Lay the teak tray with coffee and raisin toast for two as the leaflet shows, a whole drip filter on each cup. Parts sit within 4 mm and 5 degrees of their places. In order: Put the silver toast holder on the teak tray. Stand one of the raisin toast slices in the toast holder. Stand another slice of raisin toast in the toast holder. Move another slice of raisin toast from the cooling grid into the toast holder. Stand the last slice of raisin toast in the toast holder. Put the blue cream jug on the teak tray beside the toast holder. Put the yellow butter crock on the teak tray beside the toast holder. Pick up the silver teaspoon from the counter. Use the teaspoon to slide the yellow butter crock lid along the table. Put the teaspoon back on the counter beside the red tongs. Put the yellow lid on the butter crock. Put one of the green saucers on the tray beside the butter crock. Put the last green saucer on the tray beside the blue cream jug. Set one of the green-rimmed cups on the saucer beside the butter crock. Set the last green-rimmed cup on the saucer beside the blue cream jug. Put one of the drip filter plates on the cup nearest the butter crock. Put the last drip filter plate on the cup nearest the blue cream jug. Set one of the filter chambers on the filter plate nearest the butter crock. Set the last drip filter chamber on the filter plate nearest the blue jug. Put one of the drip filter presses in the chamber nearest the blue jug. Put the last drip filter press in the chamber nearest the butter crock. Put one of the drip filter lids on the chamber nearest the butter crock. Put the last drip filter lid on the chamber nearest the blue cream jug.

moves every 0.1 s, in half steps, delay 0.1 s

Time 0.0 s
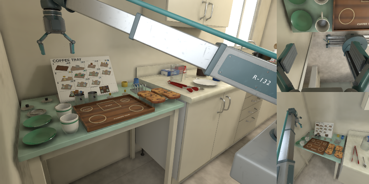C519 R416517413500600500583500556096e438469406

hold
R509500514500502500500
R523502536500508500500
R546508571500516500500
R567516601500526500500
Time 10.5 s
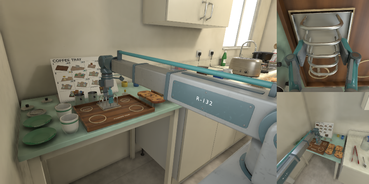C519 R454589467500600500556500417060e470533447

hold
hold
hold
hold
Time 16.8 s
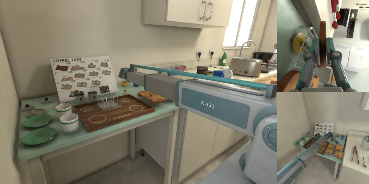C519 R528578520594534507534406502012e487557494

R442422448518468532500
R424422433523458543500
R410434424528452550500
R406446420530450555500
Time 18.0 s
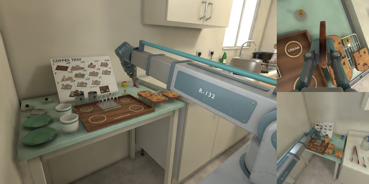C519 R487554486508566574589462524012e497520424

R393502406514452559500
R396508409512458553500
R417514425508468540500
R439514447505478528500
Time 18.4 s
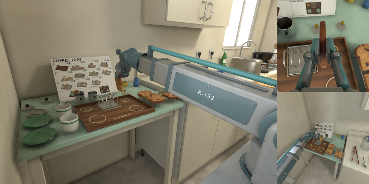C519 R471553472469556577589488545012e504526407

R466512470
hold
R495504498
R498502501500498500500
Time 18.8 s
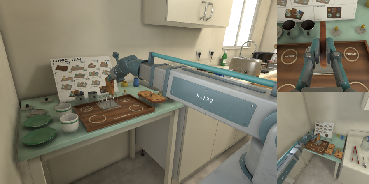C519 R461555463452548574584499555012e504530402

hold
hold
hold
R500520500498498501500
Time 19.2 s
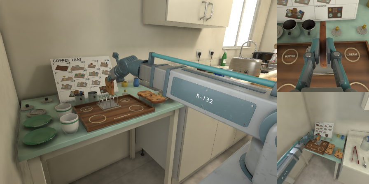C519 R460555463451548573583499556012e504531402

R501538502
R503558501
R502568499501498502500
R502570499
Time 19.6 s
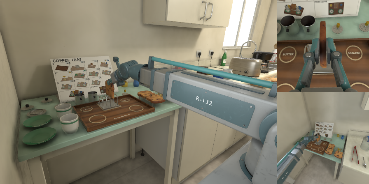C519 R460562463450548572583500556012e505535403

R500564500
R500550500
R500534500
R500518500
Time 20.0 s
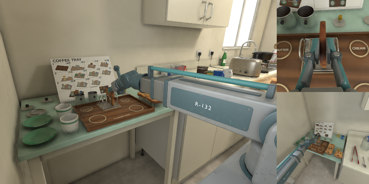C519 R460573463450547572582501557012e505545403

R500508500499500498500
hold
hold
R500500500500500500500
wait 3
R500500500500500500505
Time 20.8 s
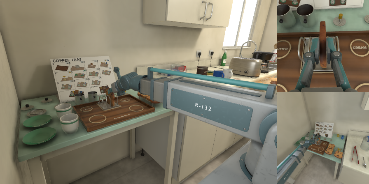C519 R460574463450547573582500557012e505546403

hold
hold
hold
hold
R506486494
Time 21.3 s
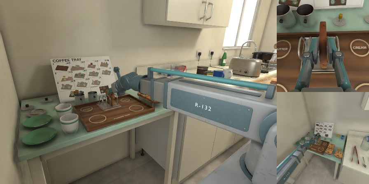C519 R460574463450547573582500557017e505546403

R514470485499500498500
R521458480498502501500
R528454482496502501500
R554454492487506507500
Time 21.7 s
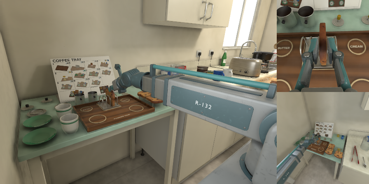C519 R463569461450548572583501556017e507543401

R587452499479512512500
R618458505468516518500
R637470509459516521500
R646486512449514524500
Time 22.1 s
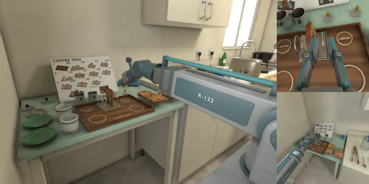C519 R478561460451554569586514549017e518534400

R650496511444512528500
R650506511440506534500
R648514512439502538515
R647524514439498545500
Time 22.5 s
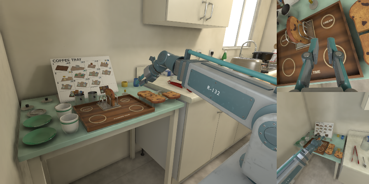C519 R505561462444565551583544534017e541527408

R644532513443494548500
R640546512446492553500
R634558514450490556500
R624574514455492554500
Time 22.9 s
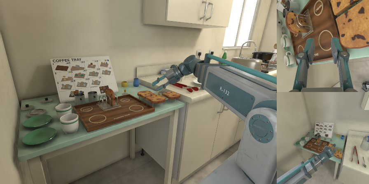C519 R529567464424559527564575517032e570533422

R608586513461492552500
R581582508468494541500
R555568506476496529500
R530542502486498515500
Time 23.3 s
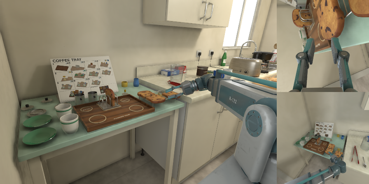C519 R547580466409538513539592500032e594553433

R513522502494498506500
hold
R500502500
hold
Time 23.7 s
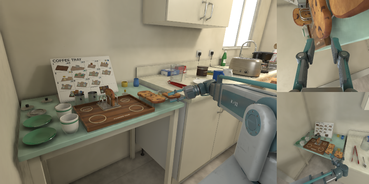C519 R550584466407534510534594497032e599561436

hold
R484510502
R466518506
R451526506
R450528507
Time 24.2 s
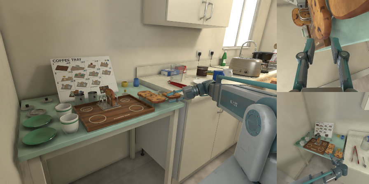C519 R547585466407534510534594497032e597562436

R457524504
R470516504
R484510502
R492504501
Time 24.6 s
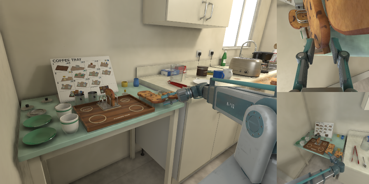C519 R540589467407535510534594497032e590565437

hold
R500500500500500500487
hold
hold
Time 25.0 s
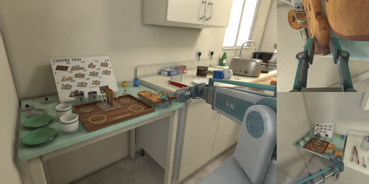C519 R538590468407535510534594497032e589566437

hold
R500498500500500500494
R498490501
R498482501500500500492
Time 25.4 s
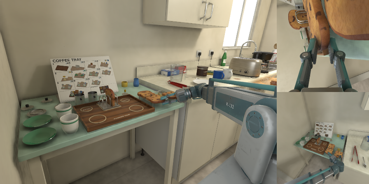C519 R539590467407534510534594497020e590566437

R496476501
R496472501
R494472500
R494470500499502498494
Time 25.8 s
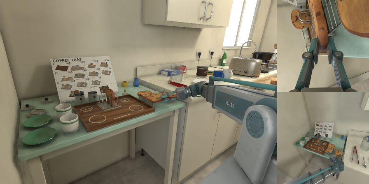C519 R538586468406534510534594497015e589563437

R492472501
R492474501500500500500
R494482502
hold
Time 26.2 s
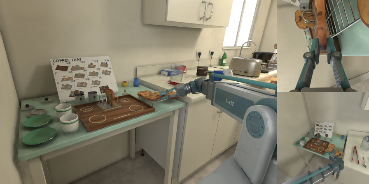C519 R537581468407535511534594496012e588558437

hold
hold
R499484498502500499500
R497466499508498497500
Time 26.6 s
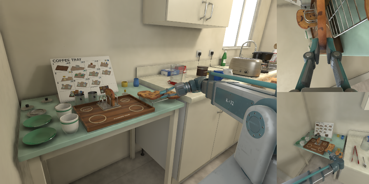C519 R537580468407534510534594497012e588557437

R489448498524492490500
R478440497544486480500
R469434496560480473500
R463432496570478469500
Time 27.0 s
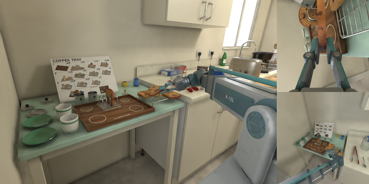C519 R534571467409540511541590514012e586549436

R461436497574474468500
R456444496574470468500
R454450495573468466500
R452456496570466465500
